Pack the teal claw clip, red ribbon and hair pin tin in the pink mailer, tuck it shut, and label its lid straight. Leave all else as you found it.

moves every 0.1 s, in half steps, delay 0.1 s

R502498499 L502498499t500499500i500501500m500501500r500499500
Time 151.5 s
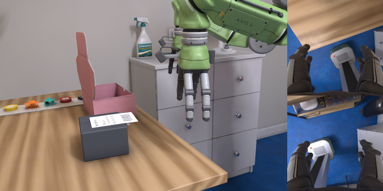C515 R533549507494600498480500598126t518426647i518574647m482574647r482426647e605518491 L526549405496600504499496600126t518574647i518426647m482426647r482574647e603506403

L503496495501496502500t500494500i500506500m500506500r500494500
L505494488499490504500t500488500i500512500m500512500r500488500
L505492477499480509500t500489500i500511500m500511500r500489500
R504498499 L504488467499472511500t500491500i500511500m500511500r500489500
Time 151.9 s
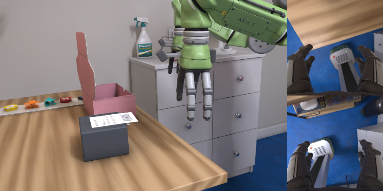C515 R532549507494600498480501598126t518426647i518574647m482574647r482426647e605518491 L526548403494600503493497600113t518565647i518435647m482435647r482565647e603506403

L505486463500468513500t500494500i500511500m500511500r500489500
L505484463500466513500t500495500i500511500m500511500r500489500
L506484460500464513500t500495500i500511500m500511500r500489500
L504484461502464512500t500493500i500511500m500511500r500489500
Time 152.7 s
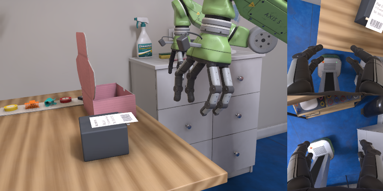C515 R533549507494600498480501598126t518426647i518574647m482574647r482426647e605518491 L526542387477597499446488583069t518546647i518462647m482462647r482538647e610511398

L504484461511466507500t500492500i500512500m500512500r500488500
L504484459510466505500t500489500i500512500m500512500r500488500
L504484459512466505500t500488500i500506500m500506500r500494500
L504484459513466502500t500488500i500504500m500504500r500496500
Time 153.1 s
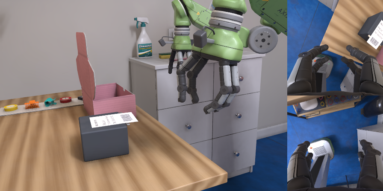C515 R533548507494600498480501598126t518426647i518574647m482574647r482426647e605518491 L526538378473596500427480566042t518534647i518476647m482476647r482524647e611511394

L504484459515466501500t500498499i500504499m500504499r500496499
L504484461516466499500t500493498i500514496m500514496r500486496
L504484461516468497500t500496500i500501500m500501500r500499500
L502484460516468497500i500497501m500497501r500503501
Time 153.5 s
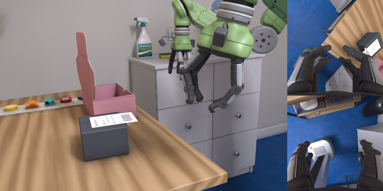C515 R533548507494600498480501598126t518426647i518574647m482574647r482426647e605518491 L527535369472596505413473542024t518525646i518485645m482485645r482515645e610510390

L502484461517468495500t500499500i500497501m500497501r500503501
L502484461519470494500t500498500i500497500m500497500r500503500
L502484461518470492500i500498500m500498500r500502500
L504486461518470490500
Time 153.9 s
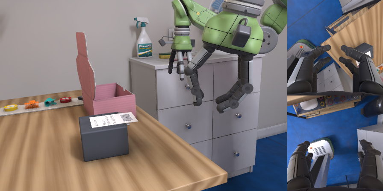C515 R533548507494600498480501598126t518426647i518574647m482574647r482426647e605518491 L527532361475596512405473517025t518522646i518481646m482481646r482519646e606506383

L503484463518470490500
L503484463517470488500
L503484463519472486500
L503484463519472486500
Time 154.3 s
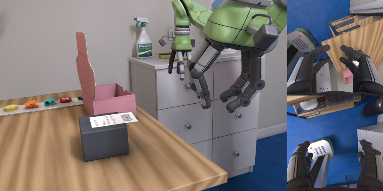C515 R533548507494600498480501598126t518426647i518574647m482574647r482426647e605518491 L527529353480596519402481491026t518521646i518479646m482479646r482521646e602500376

L504486465519472486500
L502486466518474484500
L502488472514480485500
L505490482510486491500
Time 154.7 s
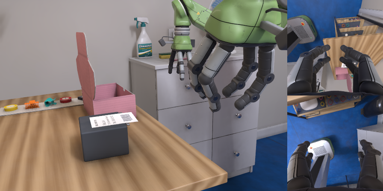C515 R533548507494600498480500598126t518426647i518574647m482574647r482426647e605518491 L527526345487595529405496471026t518521646i518479646m482479646r482521646e598492368

L505494490505490496500
L503496497
L503498501500500500500
hold
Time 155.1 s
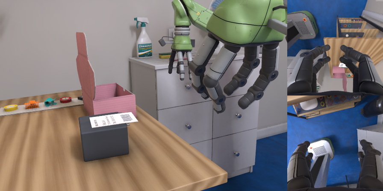C515 R533548507494600498480500598126t518426647i518574647m482574647r482426647e605518491 L527525343488594532406500465026t518521646i518479646m482479646r482521646e596488365

L503498501
R502494499 L503492501
R503480501e498482501 L503478501e497482499
R503464501e498466501 L503464501e497468499
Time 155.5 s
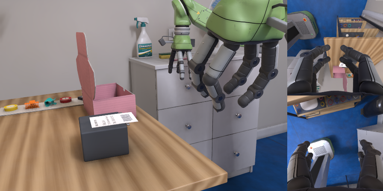C515 R533548507494600498480501598126t518426647i518574647m482574647r482426647e605517491 L527525344488594532406500465026t518521646i518479646m482479646r482521646e596488365

R503456501e498460501 L504456501e497460499
R503464501e498464501 L504462501e498462501
R503476501e498476501 L503476501e500472500
Re500488500
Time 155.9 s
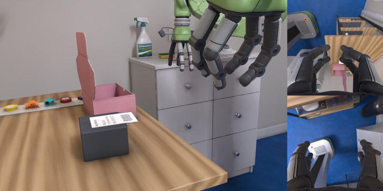C515 R533539507494600498480501598126t518426647i518574647m482574647r482426647e605509491 L527516343488594532406500465026t518521646i518479646m482479646r482521646e596480365

hold
R500500500
hold
hold
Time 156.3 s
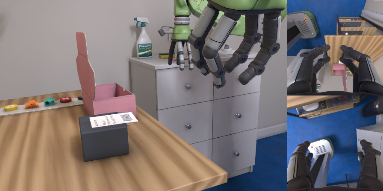C515 R533539507494600498480500598126t518426647i518574647m482574647r482426647e605508491 L527516344488594532406500465026t518521646i518479646m482479646r482521646e596479365

B500498500
B501493500
B502484501
B504475501
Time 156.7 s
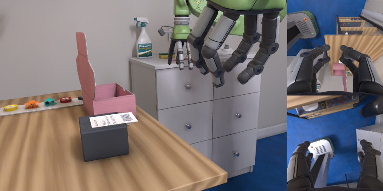C515 R532539508494600499480500598126t518426647i518574647m482574647r482426647e604508492 L526516344488594532406500465026t518521646i518479646m482479646r482521646e595479366

B505468502
B506461502
B507454502
B508448502
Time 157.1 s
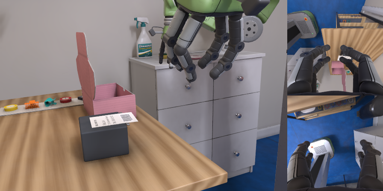C515 R522539520494600498480500598126t518426647i518574647m482574647r482426647e596508503 L517516356488594532406500465026t518521646i518479646m482479646r482521646e588479377

B509445503
B509442503
B509439503
B509437503
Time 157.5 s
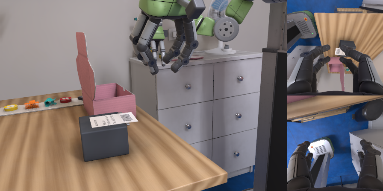C515 R507539539494600498479500598126t518426647i518574647m482574647r482426647e581508522 L504516375487594532407500464026t518521646i518479646m482479646r482521646e574479395

B510436503
B510438502
B509440502
L504498499 B508442503
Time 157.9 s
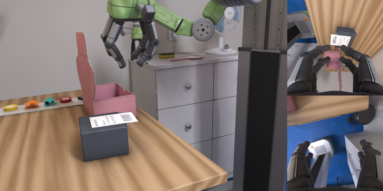C515 R489539561494600498478501598126t518426647i518574647m482574647r482426647e564508543 L487516397487594532407500463026t518521646i518479646m482479646r482521646e558479417

B508447503
B508452502
B507458502
B505465502
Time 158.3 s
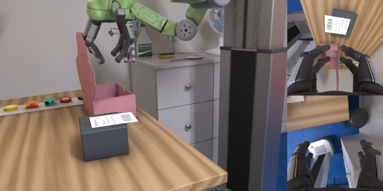C515 R475539578494600498477501597126t518426647i518574647m482574647r482426647e549508562 L474516414487594532407500463026t518521646i518479646m482479646r482521646e544479435

B504472501
B503479501
B502488501
hold
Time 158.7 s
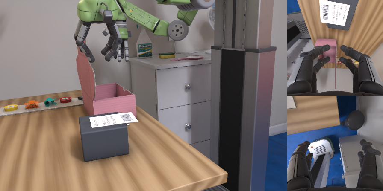C515 R468539586494600498477501597126t518426647i518574647m482574647r482426647e541508572 L467516422487594531407500462026t518521646i518479646m482479646r482521646e536479445

hold
R501496496501494502500t500501500i500499500m500499500r500501500 B500500500
R492494496501486504500t500503501i500495502m500495502r500505502
R476492497502474506500t500513504i500481505m500481505r500519505
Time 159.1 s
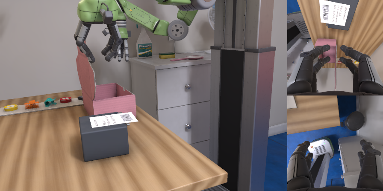C515 R467539585493600498474500597126t518427647i518573647m482573647r482427647e540508572 L468516422487594532407500462026t518521646i518479646m482479646r482521646e536479446

R464490493502466506500t500504500i500496500m500496500r500504500
R459488484502462506500i500501498m500501498r500499498
R457484476502462508500t500498498i500505497m500505497r500495497
R460482467503462510500t500502499i500500498m500500498r500500498
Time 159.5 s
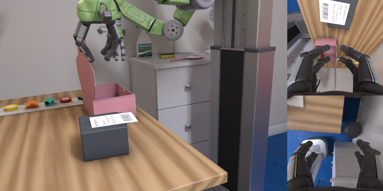C515 R459537583490599498450497587118t518432647i518566648m482566648r482434648e535508573 L467516423487594532407500462026t518521646i518479646m482479646r482521646e536479446

R462484460503462510500t500504499i500498499m500498499r500502499
R463486455502460508500t500505499i500497499m500497499r500503499
R465486455504460507500t500504500i500496500m500496500r500504500
R466488454504462507500t500503500i500495500m500495500r500505500
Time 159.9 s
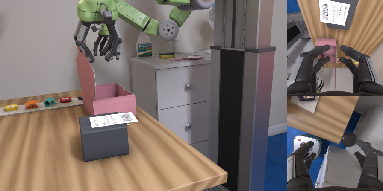C515 R450534574485599497428491568110t518437646i518563647m482563647r482437647e529507573 L468516422487594532407500462026t518521646i518479646m482479646r482521646e536479446

R468488451504462507500t500502500i500495500m500495500r500505500
R467488450504462507500t500502500i500495500m500495500r500505500
R467488450504462507500t500505500i500495500m500495500r500505500
R469488449506462506500t500503500i500495500m500495500r500505500
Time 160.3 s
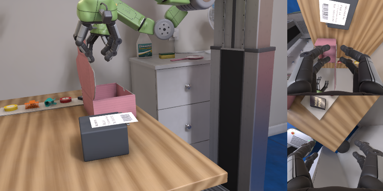C515 R442531563482598496412485544101t518441647i518558647m482558647r482442647e523506571 L467516422487594532407500462026t518521646i518479646m482479646r482521646e536479446

R469488449506462506500t500505500i500495500m500495500r500505500
R470488451506462506500t500502500i500495500m500495500r500505500
R470488451506462506500t500505500i500495500m500495500r500505500
R469488449506462506500t500503500i500495500m500495500r500505500
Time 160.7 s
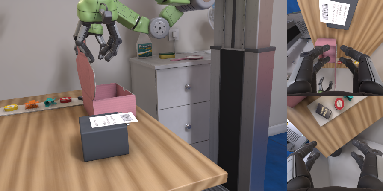C515 R434529552479598496403480516090t518445647i518552646m482552646r482448646e516504568 L467516422487594532407500462026t518521646i518479646m482479646r482521646e536479446

R469488449506462505500t500506500i500495500m500495500r500505500
R469488449506460505500t500503500i500495500m500495500r500505500
R471488448506460505500t500505500i500495500m500495500r500505500
R471488448506462505500t500500501
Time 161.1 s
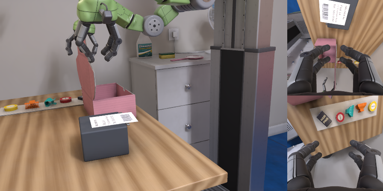C515 R427527541478597494404477486079t518451647i518546646m482546646r482454646e509501564 L467516422487594532407500462026t518521646i518479646m482479646r482521646e536479446

R469488449506462506500t500508500i500487499m500487499r500513499
R469488449506462506500t500501500i500498500m500498500r500502500
R472488450506462505500t500505499i500495500m500495500r500505500
R471488448504462505500t500504500
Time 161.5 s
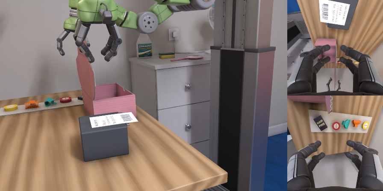C515 R420525529476597493413475458067t518456647i518539646m482539646r482461646e502498558 L467516422487594532407500462026t518521646i518479646m482479646r482521646e536479446

R469488449504462505500t500507500i500495500m500495500r500505500
R469488449506462505500
R470488451506460505500t500505500
R471488448504460505500t500502500i500497500m500497500r500503500
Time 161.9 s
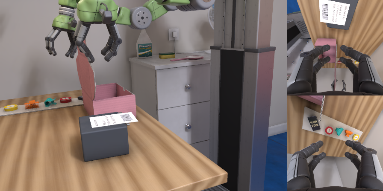C515 R413523518477597490429476434056t518462647i518535646m482535646r482465646e494492553 L467516422487594532407500462026t518521646i518479646m482479646r482521646e536479446

R472488450504462505500t500508498i500489498m500489498r500511498
R473488454504462505500t500502500i500499500m500499500r500501500
R476490457502462506500i500502501m500502501r500498501
R481492466502462506500t500499501i500505501m500505501r500495501
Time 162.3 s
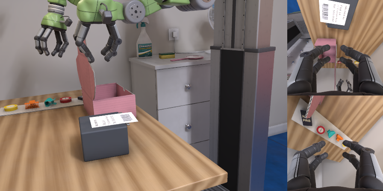C515 R406521507477596486453477415046t518467646i518530646m482530646r482471646e487486547 L467516422487594532407500462026t518521646i518479646m482479646r482521646e536479446

R486492477502460506500
R492494488502460506500
R496496495502464506500
R499498498501478504500
